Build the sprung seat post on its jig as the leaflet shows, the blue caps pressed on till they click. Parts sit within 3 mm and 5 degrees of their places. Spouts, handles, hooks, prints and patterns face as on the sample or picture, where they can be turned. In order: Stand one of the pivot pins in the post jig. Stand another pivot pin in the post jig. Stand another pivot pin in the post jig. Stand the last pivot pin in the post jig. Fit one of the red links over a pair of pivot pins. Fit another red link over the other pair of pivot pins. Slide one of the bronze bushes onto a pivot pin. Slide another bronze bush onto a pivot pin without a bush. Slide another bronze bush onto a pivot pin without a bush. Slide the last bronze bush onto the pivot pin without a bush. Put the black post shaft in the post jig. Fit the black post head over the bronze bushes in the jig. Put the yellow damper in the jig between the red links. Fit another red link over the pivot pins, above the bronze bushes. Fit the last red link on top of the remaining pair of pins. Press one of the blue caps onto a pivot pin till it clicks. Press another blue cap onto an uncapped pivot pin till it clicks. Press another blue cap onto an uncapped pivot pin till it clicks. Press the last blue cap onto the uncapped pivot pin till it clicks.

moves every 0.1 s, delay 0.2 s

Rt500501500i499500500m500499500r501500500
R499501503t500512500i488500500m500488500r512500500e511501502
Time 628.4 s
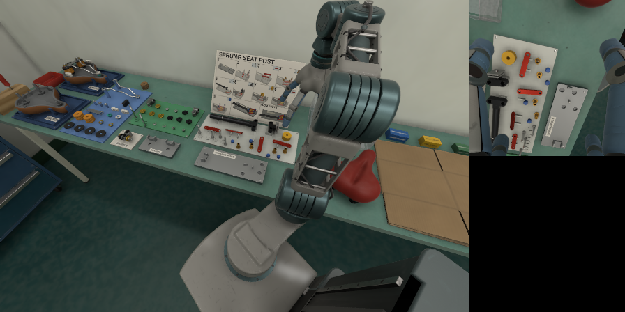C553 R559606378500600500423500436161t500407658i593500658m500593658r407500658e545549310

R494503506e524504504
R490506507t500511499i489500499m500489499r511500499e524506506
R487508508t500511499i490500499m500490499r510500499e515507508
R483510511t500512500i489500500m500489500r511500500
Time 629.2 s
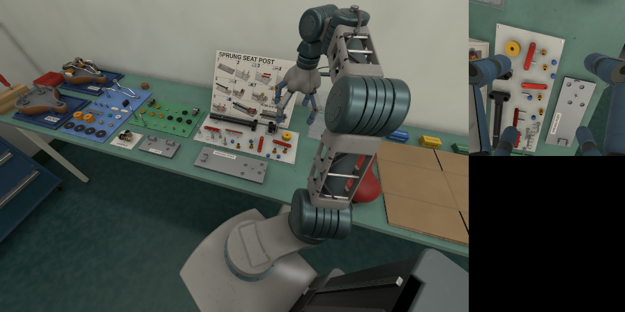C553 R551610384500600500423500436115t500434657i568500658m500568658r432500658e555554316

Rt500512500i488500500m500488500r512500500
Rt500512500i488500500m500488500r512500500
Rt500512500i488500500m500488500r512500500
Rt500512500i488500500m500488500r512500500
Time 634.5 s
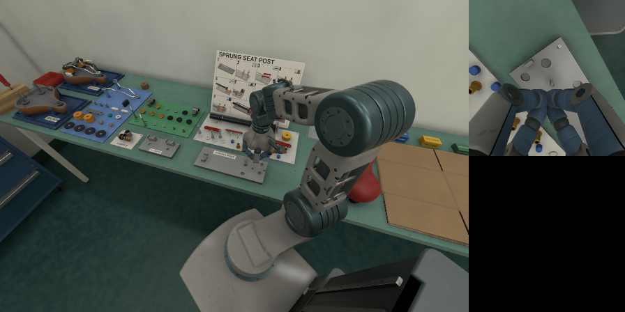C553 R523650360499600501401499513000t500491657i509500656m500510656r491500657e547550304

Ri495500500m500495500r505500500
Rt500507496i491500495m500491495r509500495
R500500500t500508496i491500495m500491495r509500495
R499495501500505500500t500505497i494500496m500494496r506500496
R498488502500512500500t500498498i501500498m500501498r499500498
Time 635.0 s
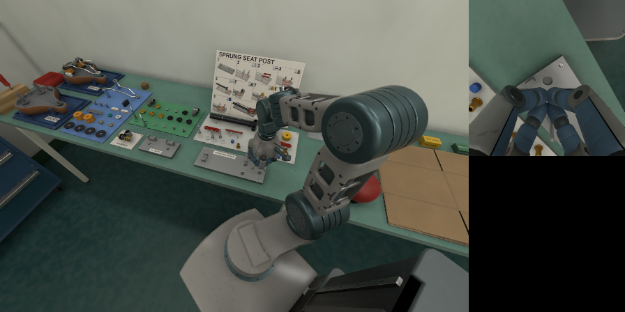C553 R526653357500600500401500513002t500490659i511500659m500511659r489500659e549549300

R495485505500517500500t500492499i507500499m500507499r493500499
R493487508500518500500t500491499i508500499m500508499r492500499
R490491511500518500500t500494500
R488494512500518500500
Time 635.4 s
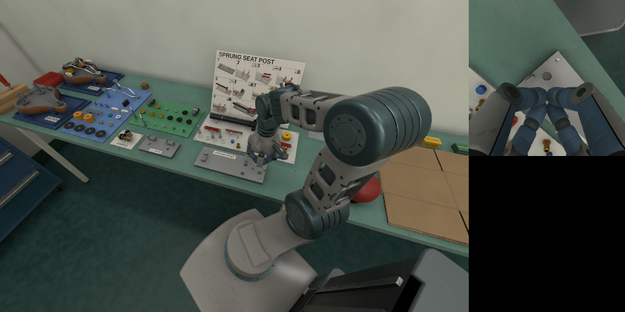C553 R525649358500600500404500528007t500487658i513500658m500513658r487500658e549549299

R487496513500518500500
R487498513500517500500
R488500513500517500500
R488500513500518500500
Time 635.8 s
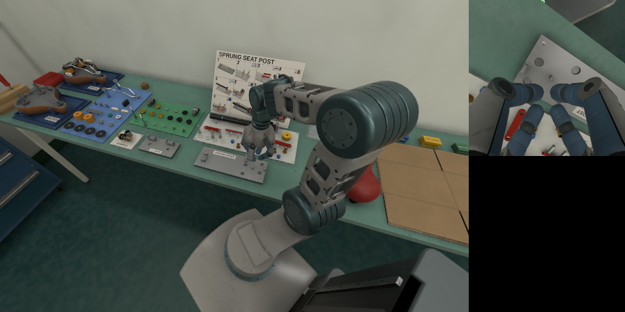C553 R520646363500600500415500552019t500481658i519500657m500519657r481500658e547549303

R488500513500518500500
R488500513500517500500
R491500509500512500500
R496500504
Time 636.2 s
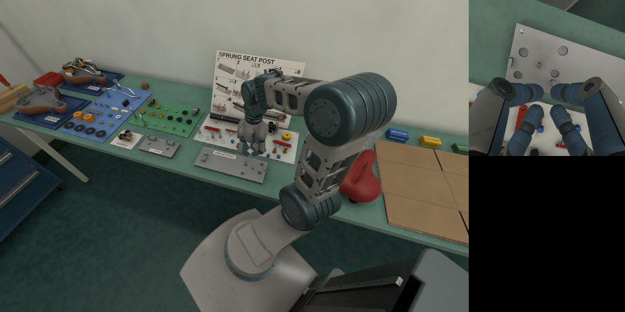C553 R515646369500600500434500575020t500481658i519500657m500519657r481500658e542550311

hold
hold
R500508500
R500517500
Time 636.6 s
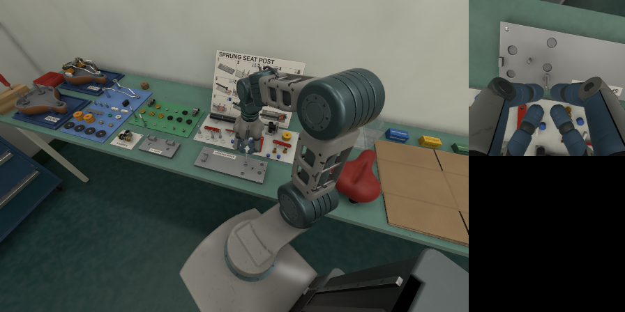C553 R513646371500600500440500580020t500481658i519500657m500520657r481500658e542550312

R501522499
R501521499
R500517499
R500511500
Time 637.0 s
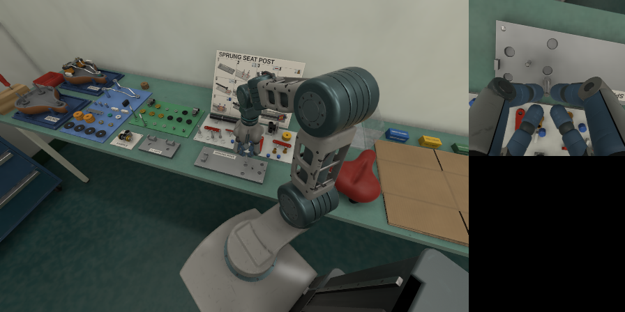C553 R513652371500600500440500580020t500481658i519500657m500520657r481500658e541551315

R500506500
hold
hold
hold
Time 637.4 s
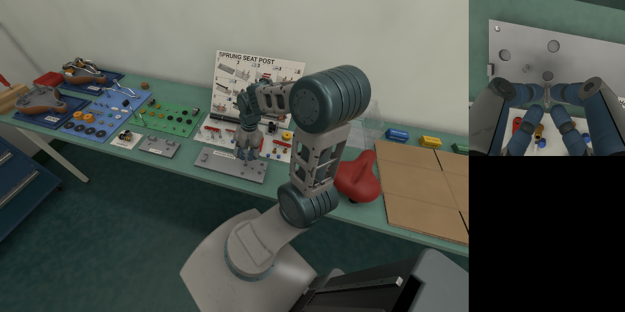C553 R513657371500600500440500580020t500481658i519500657m500520657r481500658e539551317

Rt500506500i495500500m500495500r505500500
hold
Rt500506500i495500500m500495500r505500500
Rt500506500i495500500m500495500r506500500
Rt500506500i495500500m500495500r506500500
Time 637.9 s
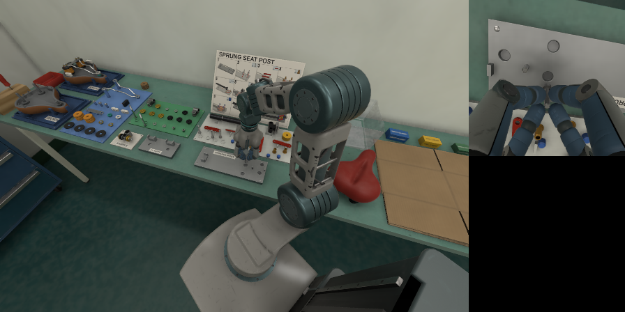C553 R513657371500600500440500580011t500486658i516500658m500516658r484500658e539551317

Rt500506500i495500500m500495500r506500500
Rt500501499i499500499m500500499r506500499
Rt500505497i494500497m500493497r506500497
Rt500510494i487500492m500486492r512500492
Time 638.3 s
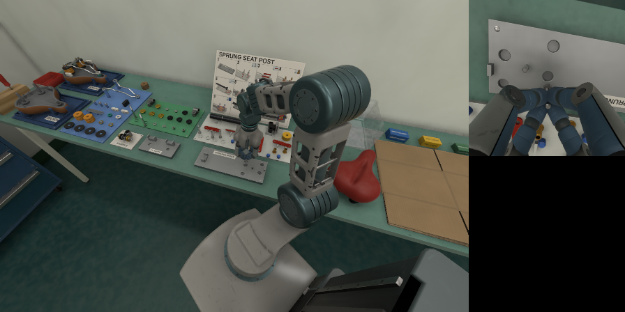C553 R513657371500600500440500580004t500490659i512500659m500513659r489500659e539551317

Rt500513493i483500490m500482490r516500490
R502493498t500510494i486500492m500485492r513500492
R506481494t500509495i487500493
R515478483
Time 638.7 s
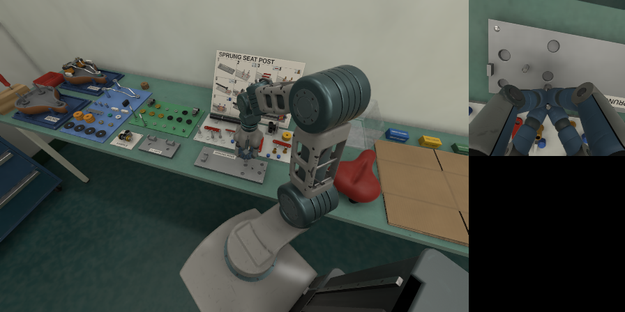C553 R513657371500600500440500580002t500491658i511500657m500512658r490500658e539551317

R527485470t500510495i486500492m500484491r513500492
R530498467i485500492m500483491r514500492
R524511473t500512494i483500491m500482490r516500491
R514515484t500512493i482500490m500481489r517500490
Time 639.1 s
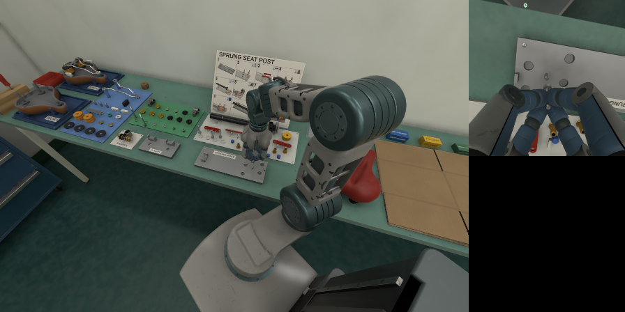C553 R521650362500600501440500580002t500491658i511500657m500512658r490500657e545549306

hold
R501502499m500480488
hold
hold
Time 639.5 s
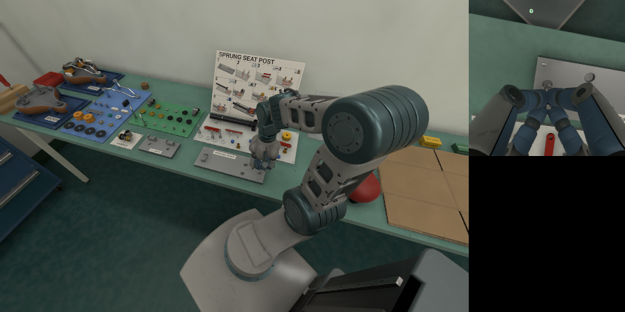C553 R527654356500600500440500580002t500492658i511500657m500512658r490500657e549549300

hold
R501501500
R502503499
R502506499
R500509500
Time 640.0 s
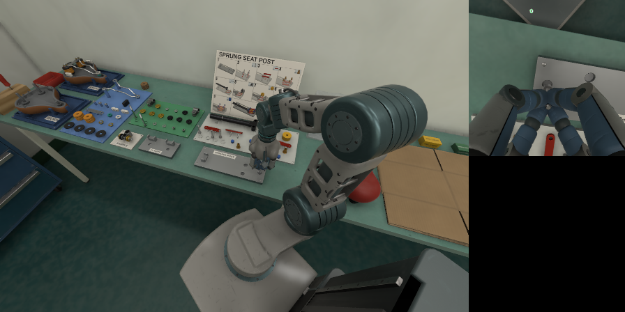C553 R527655356500600500440500580002t500491657i511500657m500512658r490500657e548549300

R500510500
R500509500
R500505500
hold
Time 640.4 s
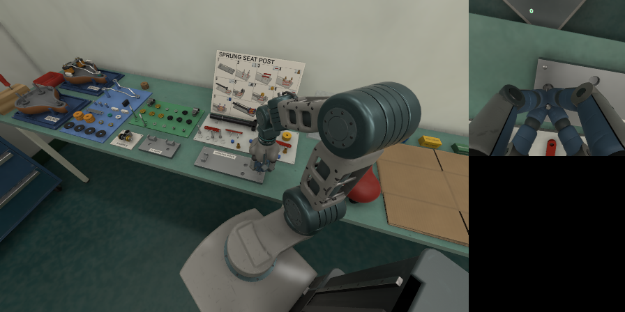C553 R527659356500600500440500580002t500491657i511500657m500512658r490500657e547549303

hold
Rt500509495i486501492m501485491r513501492
Rt500503499i495500498m500495498r505500498
Rt500499500i501500500m500501500r499500500
Rt500497500i503500500m500503500r497500500
Rt500495499i505500499m500505499r495500499
